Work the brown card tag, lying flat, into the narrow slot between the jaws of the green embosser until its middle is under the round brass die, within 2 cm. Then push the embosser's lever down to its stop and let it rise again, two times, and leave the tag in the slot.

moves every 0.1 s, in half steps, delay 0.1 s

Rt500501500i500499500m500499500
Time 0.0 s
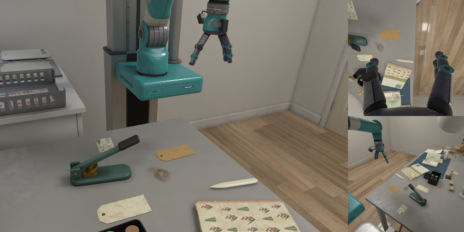C527 R528552449500600500587500549106t500437622i510562623m490562623e497488506

R494514497500510500500t500509500i500491500m500491500
R484536491500526500500t500512500i500488500m500488500
R473560485500542500500t500511499i500489499m500489499
R466576480500554500500t500508499i500490499m500490499
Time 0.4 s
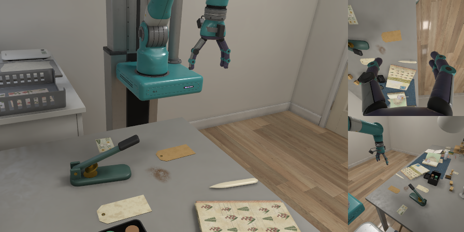C527 R526557447500600500592500538091t500446623i510552624m490552624e497488506

R462584477500560500500t500506500i500489500m500489500
R461588478500562500500t500506500i500488500m500488500
R461588478500562500500t500506500i500489500m500489500
R460590476498564501500t500507500i500495500m500495500
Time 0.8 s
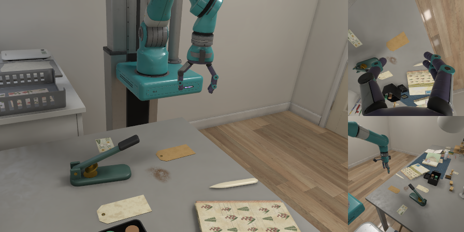C527 R518575443500600501600500497070t500455622i510539623m490539623e496491500

R460590476498564501500t500508500i500497500m500497500
R461588478498564501500t500501500
R461588478500564500500t500507500i500490499m500490499
R462588475498562501500t500501500i500499500m500499500
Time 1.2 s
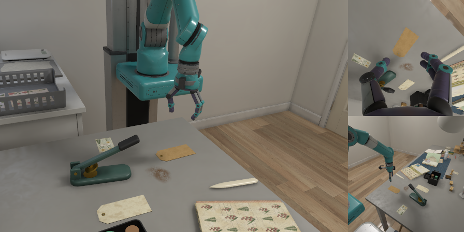C527 R510593438500600501588501453060t500461622i510535623m490535623e495497491

R462592475497562499500t500504500
R462596477497562499500
R467586481500552500500
R476570486498538501500
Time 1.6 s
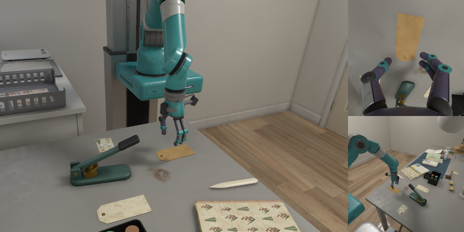C527 R502612433500600501560500420055t500465622i510533623m490533623e493507480

R487544493498522501500
R495520498
hold
hold
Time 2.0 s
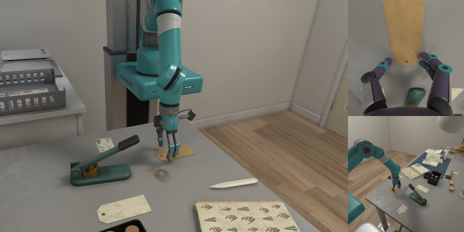C527 R500620432500600500548500413054t500465622i510534623m490534623e492514475

hold
R501502497
R503506496
R503510496
R504512498
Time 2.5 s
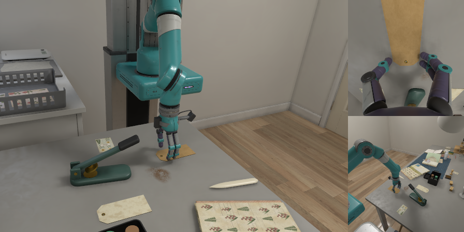C527 R500621432500600500549500413054t500465622i510534623m490534623e492515475

R502512499
R500512500
R500512500
R500500500
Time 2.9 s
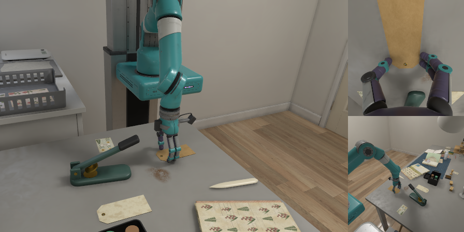C527 R500623432500600500549500413054t500465622i510534623m490534623e493516474

hold
hold
hold
hold
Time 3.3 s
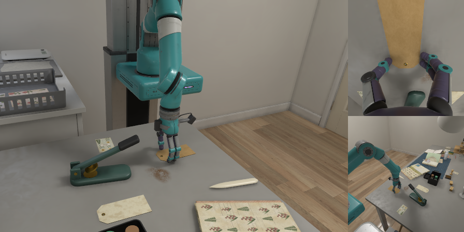C527 R500623432500600500549500413055t500465622i510534623m490534623e493516474

hold
Rt500504500i500496500m500496500
Rt500505500i500495500m500495500
Rt500505500i500495500m500495500
Rt500505500i500495500m500495500
Rt500505500i500495500m500495500
Rt500505500i500495500m500495500
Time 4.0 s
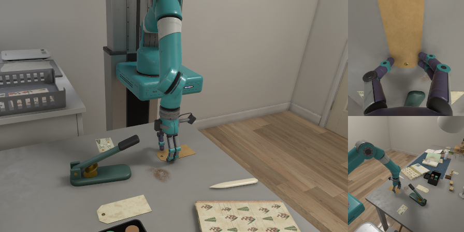C527 R500623431500600500549500413045t500470622i510530623m490530623e493516474

Rt500501500i500499500m500499500
Rt500505499i500497500m500497500
Rt500508498i500494499m500494499
Rt500511497i500492498m500492498
R500500500
R500496500
R500488500i500492499m500492499
R500478500
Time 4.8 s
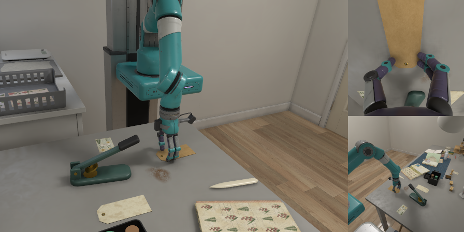C527 R500622432500600500549500413043t500472622i510528623m490529623e493516474

R500472500
R500480500
R500492500
hold
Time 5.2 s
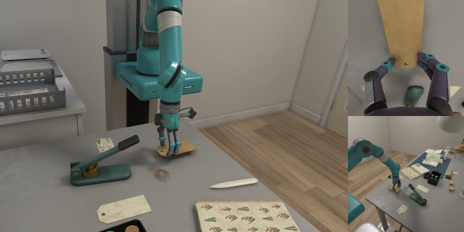C527 R500618432500600500549500413042t500472622i510529623m490529623e492513476

hold
R488490500500514500500
R474480498499530498500
R460480497497548499500
